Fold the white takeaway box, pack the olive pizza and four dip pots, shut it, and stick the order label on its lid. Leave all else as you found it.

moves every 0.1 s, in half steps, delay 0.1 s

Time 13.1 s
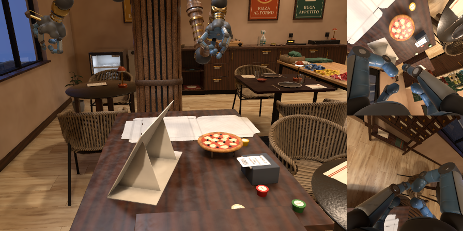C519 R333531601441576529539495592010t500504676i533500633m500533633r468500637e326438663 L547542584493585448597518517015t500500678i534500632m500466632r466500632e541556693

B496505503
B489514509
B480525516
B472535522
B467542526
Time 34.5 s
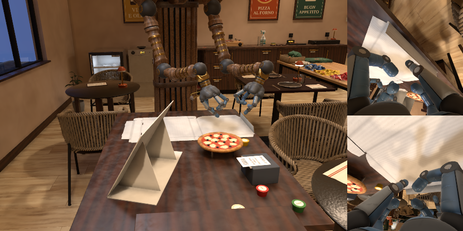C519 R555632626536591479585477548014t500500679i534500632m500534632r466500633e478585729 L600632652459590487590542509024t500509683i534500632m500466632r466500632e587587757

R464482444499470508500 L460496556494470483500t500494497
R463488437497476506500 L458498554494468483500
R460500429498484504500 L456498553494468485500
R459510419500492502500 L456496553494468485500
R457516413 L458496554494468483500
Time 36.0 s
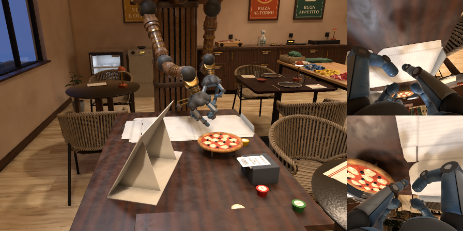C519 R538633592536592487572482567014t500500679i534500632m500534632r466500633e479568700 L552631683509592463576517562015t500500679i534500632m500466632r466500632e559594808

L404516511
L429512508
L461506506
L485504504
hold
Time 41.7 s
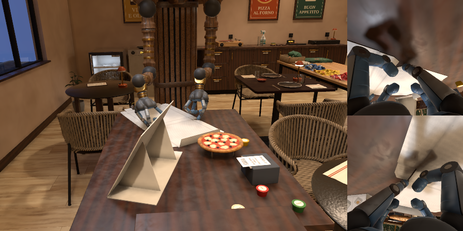C519 R456651630522592468597482514013t500501679i534500632m500534632r465500632e448595757 L531651664492592462595518525016t500502679i534500632m500466632r466500632e564595789

R462508538502514500500 L487510456500510500500
R468508537502514500500t500493503 L487510458500510500500t500507504
R474508535502512500500 L488510462500508500500
R478508532502510500500 L488510466500508500500t500507504
R481508530502510500500 L487510470500508500500
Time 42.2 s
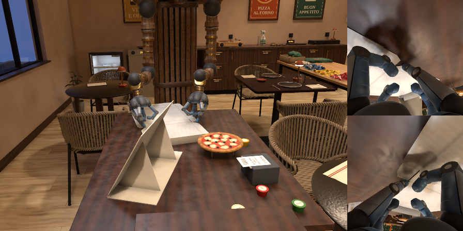C519 R447651639518592465598482502014t500500679i534500632m500534632r465500632e446595767 L528651653490593464597517517015t500501679i534500632m500466632r466500632e565594777

R485506526502508500500 L489510477500506500500t500507503
R492506519 L494510485
R495506509500502500500 L499508494498502502500
R492498503 L505500494
R486486498 L513488493500500500500t500506503
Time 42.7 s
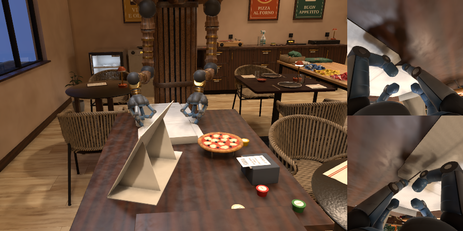C519 R444651643516592464598482497015t500499679i534500632m500534632r465500632e445595771 L527651649488592464598518513016t500501679i534500632m500466632r466500632e565593773

R489466495 L513466493
R494448495t500503499 L506448497t500498499
R496440498t500505498 L504442498t500494497
R496444498 L504446498t500494497
R498468500t500503498 L504468498
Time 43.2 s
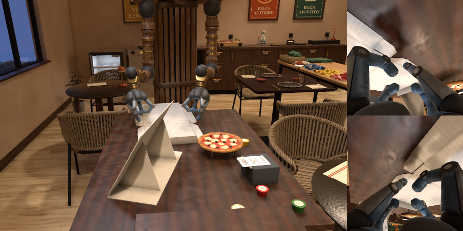C519 R441639642516592464598482497016t500498680i534500632m500534632r465500632e446595767 L529639647488592464598518513017t500503680i534500632m500466632r466500632e566593771

R500492500
L500502502
hold
hold
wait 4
R493498471507492491500 L510490539505506509500
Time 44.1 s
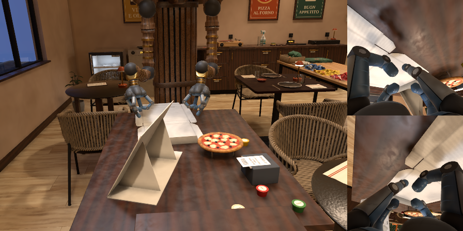C519 R441636641516592465598482497014t500500678i534500632m500534632r465500632e446595766 L529636647488592464598518513015t500501679i534500632m500466632r466500632e566593770

R485496440516484480500 L518476576510512517500
R484492424519482474500 L518472591512512519500
R484492424519480474500e495468346 L510476590514512520500
R482492426519480474500e472456352 L486484585515508514500
R478490425519482476500e453446362 L463492578513504508500
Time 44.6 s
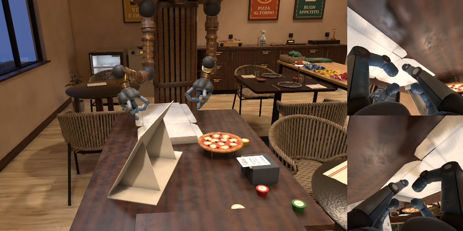C519 R438635625539591483592462508014t500500678i534500632m500534632r465500632e446589729 L531630667471592474595531506015t500501679i534500632m500466632r466500632e565595785

R480492431517482478500e452440374 L448500569510502503500
R483494438514484479500e456434386 L443504560508502501500
R491494453512488485500 L441506560508502501500
R495496477507494495500 L437506563510500501500
L430506571510500501500
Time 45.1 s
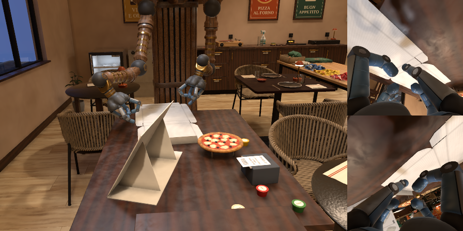C519 R435633608557582503581443514014t500500678i534500632m500534632r465500632e436573702 L516630684469593482594533507015t500501679i534500632m500466632r466500632e563595794

L427504572508500499500
L427506572508500499500
L428508568510500501500
L428508568510502501500
L428506570508502501500
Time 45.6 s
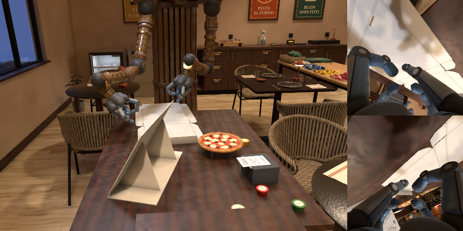C519 R435633609556583503582444513014t500500678i534500632m500534632r465500632e436574702 L496632703470595490594531511015t500501679i534500632m500466632r466500632e562595800

L431508573508500501500
L437514573508500501500
L448524573
L461538576e498494554
L474554574502500500500e499492564
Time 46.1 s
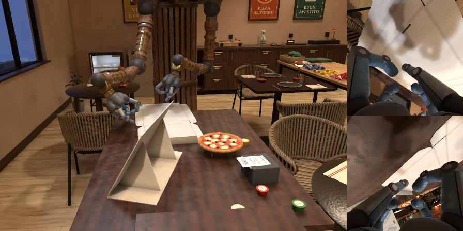C519 R435633609556583503582444513014t500500678i534500632m500534632r465500632e436574702 L478636723470595495594531512015t500501679i534500632m500466632r466500632e561595808

L483568559
L492564539
R502500500 L498536520
hold
hold
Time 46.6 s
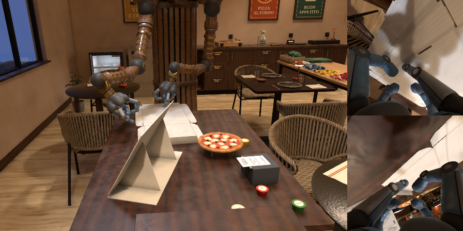C519 R435633609556583503582444513014t500500678i534500632m500534632r465500632e436573702 L475649734470595496594530512015t500501679i534500632m500466632r466500632e562593817

hold
hold
L500508500
L500516500
L502520502
L502518502
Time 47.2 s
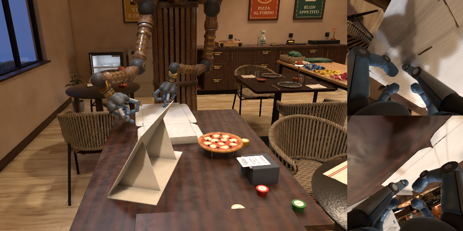C519 R435633608556583503582444513014t500500678i534500632m500534632r465500632e436574702 L475651734470595496594531512014t500499678i534500632m500466632r466500632e562593817

L502520502
L500520502
hold
L500506504t500503502
hold
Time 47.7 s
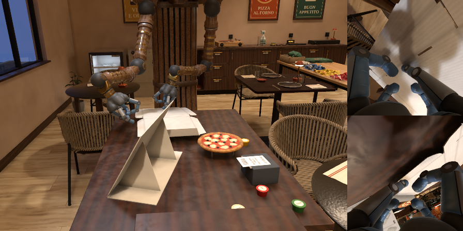C519 R435633609556583503582444513014t500500678i534500632m500534632r465500632e436574702 L475654734470595496594531512013t500498678i534500632m500466632r466500632e562593817

hold
Lt500504502
Lt500505503
R502506502
R508538503 Lt500505503
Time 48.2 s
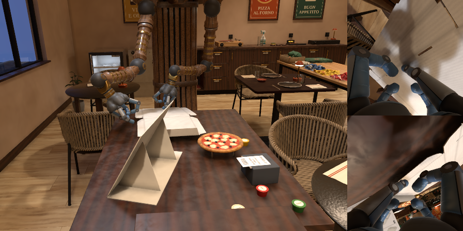C519 R435633608556583503582444513014t500500678i534500632m500534632r465500632e436574702 L474654734470595496594531512013t500498678i534500632m500466632r466500632e562593817

R512572503 Lt500505503
R510584503 Lt500505503
R508572503
R516540504 Lt500506503
R530514505
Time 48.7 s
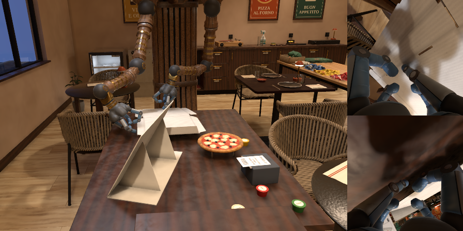C519 R437650609557582504581443513014t500500678i534500632m500534632r465500632e435573702 L474654734470595496594531512014t500499679i534500632m500466632r466500632e562593817

R538502506 Lt500506503
R534500506 L504502502t500506502
R522500504 L502488500
L502472500
L500462500t500502500
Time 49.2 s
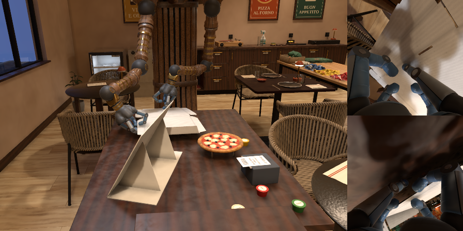C519 R444651610556583503582444513014t500500678i534500632m500534632r465499632e439576705 L475652734470595496594531512019t500504681i534500632m500466632r466500632e562593817

R500500502 L500460502
L500456502t500496498
L502454502t500496499
L502452502t500496499
L501454494
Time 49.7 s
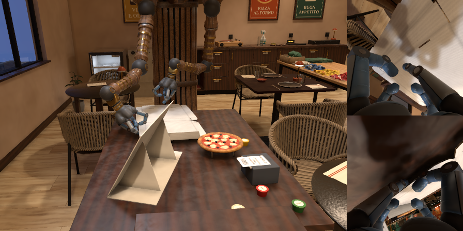C519 R444651610556583503582444513015t500500679i534500632m500534632r465499632e439576705 L475640734470595496594531512016t500502679i534500632m500466632r466500632e562594815

L503470456496500500500
Rt500501500 L506488414492500499500
L508496396490500499500
L508496392488500501500
L506494394488500501500
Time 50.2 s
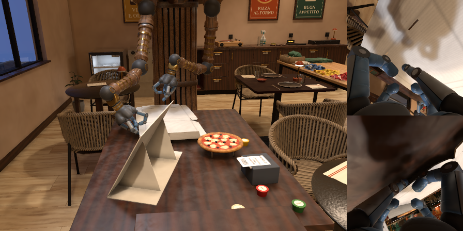C519 R444651610556583503582444513015t500500679i534500632m500534632r465499632e439576705 L476634715471595490595530511015t500500679i534500632m500466632r466500632e560595797

L506494396488500499500
L508494396488500499500
L508496396488500501500
L508494394488500501500
L508494394488500499500
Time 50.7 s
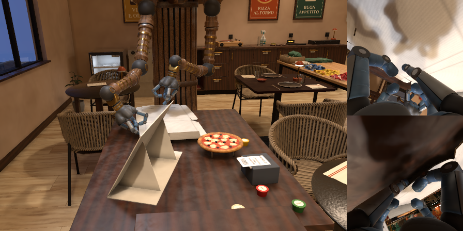C519 R444651610556583503582444513014t500500679i534500632m500534632r465499632e439576705 L478632685472594481595530507015t500500679i534500632m500466632r466500632e560593775

L508494396488500499500
Rt500500499 L508494396488500501500
L508494396488500501500
L506496396488500501500
Rt500501500 L506498396488500501500
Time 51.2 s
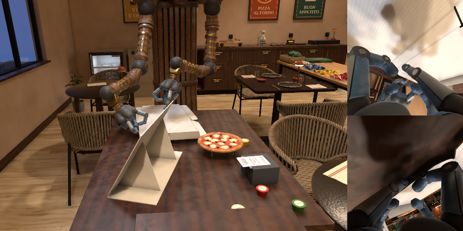C519 R444651610556583503582444513015t500499678i534500632m500534632r465499632e439576705 L480630655473592472596529504015t500500679i534500632m500466632r466500632e560588754

Rt500502499 L505502398488500501500
Rt500502499 L501516403490500499500
L496532409492500499500
L493548417
L490560426
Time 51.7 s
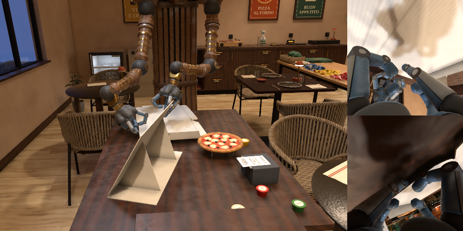C519 R444651610556583503582444513014t500500678i534500632m500534632r465499632e439576705 L480635627474590465596528502015t500500679i534500632m500466632r466500632e557578735

L495552457
Rt500500501 L497540490
L501534506
L501532506
Rt500504498 L502534504
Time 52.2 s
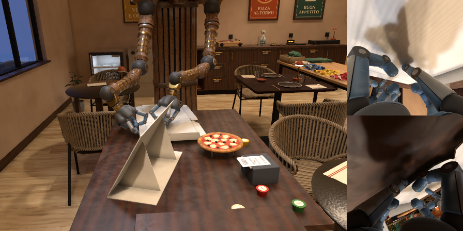C519 R444651610556583503582444513016t500498680i534500632m500534632r465499632e439576705 L479647619474590465596529502014t500499679i534500632m500466632r466500632e554574730

Rt500506497 L500536504
L497542506t500504502
Rt500506496 L497544508500500500500
Rt500501499 L499536508
Rt500505496 Lt500513508
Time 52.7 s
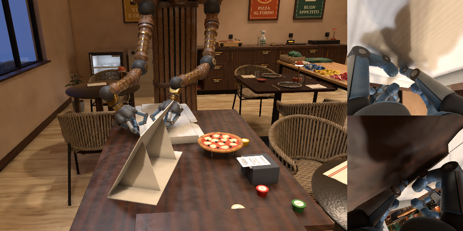C519 R444651610556583503582444513016t500499680i534500632m500534632r465499632e439575705 L479653618473589463596530502003t500489671i534500632m500466632r466500632e554574730

Rt500502498 Lt500515509
Rt500503497 Lt500517510
Rt500504497 Lt500518511
Rt500503498 Lt500521512
R504492500498498500500t500506497 Lt500523513
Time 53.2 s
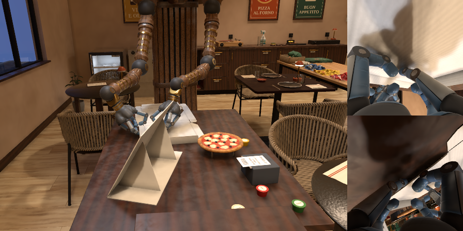C519 R444651610556583503582444513018t500496680i534500632m500534632r465499632e439576705 L479653618473589463595530502003t500489671i534500632m500466632r466500632e554574731

R508488501498496502500 L499522510t500524513
R512484501500498504500t500510495 Lt500526514
R516482504499500506500t500511495 Lt500528515
R522484504499500506500t500514493 Lt500529515
R530488505499498508500t500517491
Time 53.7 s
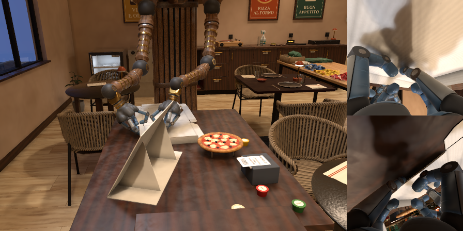C519 R446648610553585503584448515025t500489684i534500632m500534632r465499632e441577707 L478652618472589463595530501006t500491674i534500632m500466632r466500632e554574731

R536494506499498508500t500519490 Lt500527513
R538498506499500506500t500521489 Lt500529513
R529502507t500521488 Lt500530513
R520504504500498500500t500518490 Lt500531514
R514504504t500518489 Lt500532514
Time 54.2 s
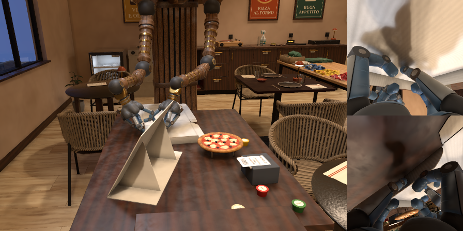C519 R451647611547588501587453515018t500496680i534500632m500534632r465499632e444579710 L478652618472589463595530501008t500494674i534500632m500466632r466500632e554574731

Lt500533515
Rt500516490 Lt500534515
Rt500516490 Lt500534515
Lt500536515
Rt500516490
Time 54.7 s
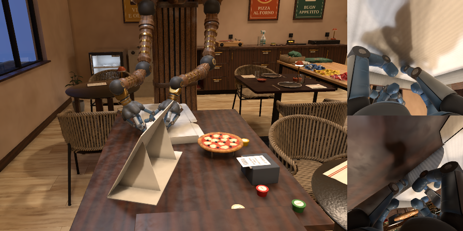C519 R451647611547588501587454516015t500499679i534500632m500534632r465499632e444580710 L478652618472589463595530501010t500495675i534500632m500466632r466500632e554574731

Rt500516490
Lt500536515
hold
hold
Lt500536515
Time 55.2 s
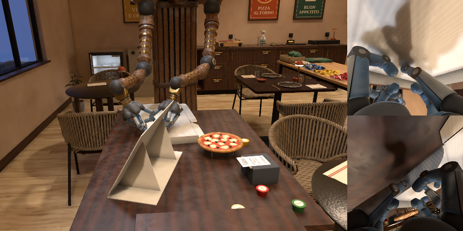C519 R451647611547588501587453516012t500503677i534500632m500534632r465499632e444580710 L478651618472589463595531501010t500496676i534500632m500466632r466500632e554574731

Rt500512492
Rt500511493
Rt500510493 Lt500537514
R512502503 Lt500536514
R518504504502500502500t500509494 Lt500534514
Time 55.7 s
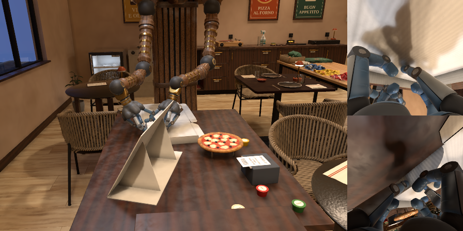C519 R451647611547588502587453516011t500503677i534500632m500534632r465499632e444580710 L478652618472589463595531501011t500496675i534500632m500466632r466500632e554574731

R524508505t500508494 Lt500538516
R528512505500500502500t500508495 Lt500538516
R530520505500500504500t500507495 Lt500536515
R532528506 Lt500529513
R532530506t500506496 Lt500528513
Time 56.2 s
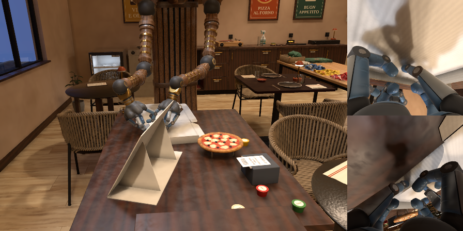C519 R454649611544590501589457515010t500505676i534500632m500534632r465499632e446580712 L478651618472589463595530501013t500498676i534500632m500466632r466500632e554574731

R523526507t500501500 Lt500531513
R513520506 Lt500529513
Lt500529513
Rt500495503 Lt500526513
Rt500492505 Lt500528513
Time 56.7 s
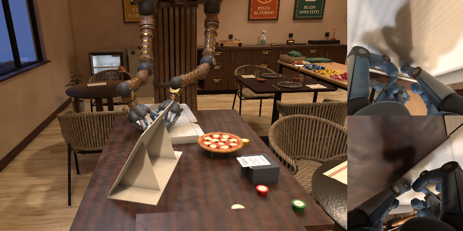C519 R459652611544590501588456516003t500512672i534500632m500534632r465499632e447581712 L479652618472589463595530501010t500495675i534500632m500466632r466500632e554574731

Rt500490506 Lt500528513
R504498502t500490507 Lt500530513
R508464503t500488508
R504436502500500498500t500489507 Lt500531514
R483434506500500496500t500492504 Lt500530514
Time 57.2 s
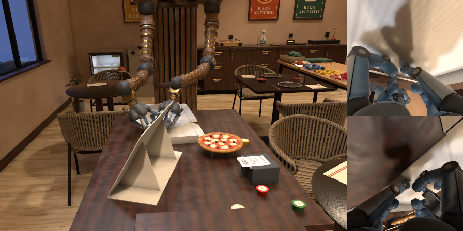C519 R459646612544590501588456516013t500501678i534500632m500534632r465499632e447581713 L479652618472589463595530501010t500495674i534500632m500466632r466500632e554574731

R464446518500500496500t500495502 L499518508t500529514
R463460544498500498500t500501499 L498480504t500527513
R476474572496500500500t500503498 L504444500502500498500
R490480593494500501500 L526432499504500502500t500519507
R498486606496498504500t500502499 L548436499505500507500t500494498
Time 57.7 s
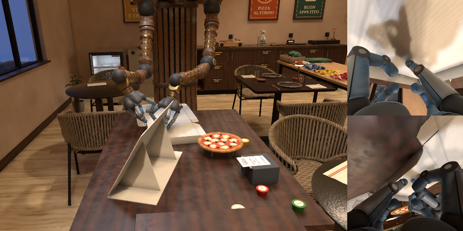C519 R452633621546589498588455516015t500499679i534500632m497533631r465499632e446588726 L479645619473589464596529501034t500521687i534500632m502467631r466500632e556575732

R504494611495498506500 L574456502511500511500t500484494m498498501
R506490605495500506500 L596484509515502514500t500483494e553512514
R510496604498500504500 L606492510514502516500t500487494e555512514
R516500604502498504500 L608494510514502516500t500492496
R520504605506498505500 L608494510514502516500
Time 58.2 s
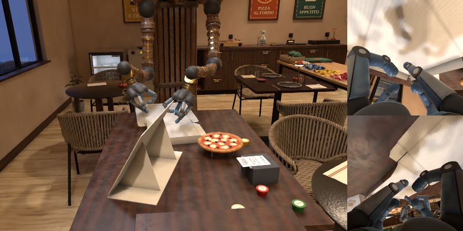C519 R453630650541591493590460518014t500500679i534500632m500534632r465499632e447595755 L502636620462588473592540504018t500503680i534500632m500466632r466500632e569579736

R523506603508500505500 L608496510514502516500
R523508601508500503500 L608496510514502516500
R523508601508500503500 L608494510513502513500
R523506603506500503500 L608494510513502513500
R523506603506498505500 L594494508513502513500
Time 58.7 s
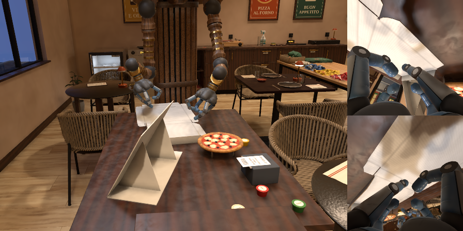C519 R458631677537593497592464516014t500500679i534500632m500534632r465499632e447595781 L530634623450585483585552508015t500500679i534500632m500466632r466500632e580579738

R523506601508498505500 L554496506
R523506599508500503500
R521506601506500503500
R521508601506500505500
R519514597506500505500
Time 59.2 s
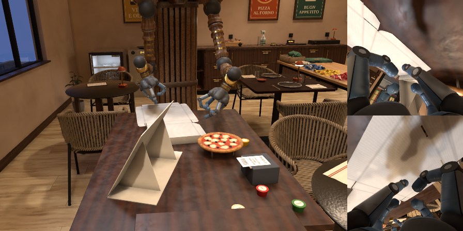C519 R464632705533595502593468515014t500500679i534500632m500534632r465499632e446588808 L540633624445583487582556509015t500500679i534500632m500466632r466500632e582578737

R518524595
R514538590502500500500
R511552582
R507566563
R503568545
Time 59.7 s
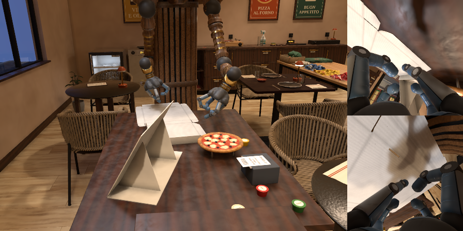C519 R468642729531595504594469514014t500500679i534500632m500534632r465499632e444576831 L540633624446583487583556509015t500500679i534500632m500466632r466500632e582578737

R502540522
R499512506500500500500
hold
hold
R500508502
